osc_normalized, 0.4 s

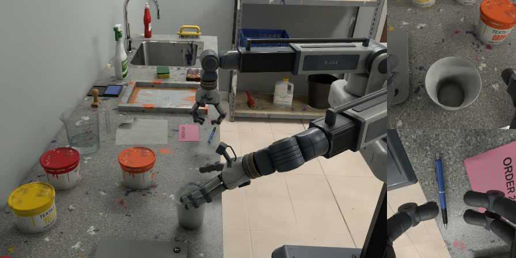R 628 -85 58, -1 0 -100, 98 -22 -1, 26, tips 0 -22 129, 12 21 131, -12 21 131. L 650 385 136, 81 -21 -55, -25 -97 0, 122, tips 0 70 146, 12 -69 147, -12 -69 147. Camera 632 1150 724, 3 -87 -49, -100 -5 2

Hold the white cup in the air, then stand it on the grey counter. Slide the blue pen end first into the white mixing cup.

[-0.054, 0.155, -0.186, 0.006, -0.009, 0.027, 0.59, 0.000, 0.000, 0.000, 0.000, 0.000, 0.000, 0.000, 0.000, 0.000, 0.055, -0.031, -0.358, -0.001, 0.001, -0.013, -0.73, 0.000, -0.014, 0.001, 0.000, 0.030, 0.001, 0.000, 0.030, 0.001]
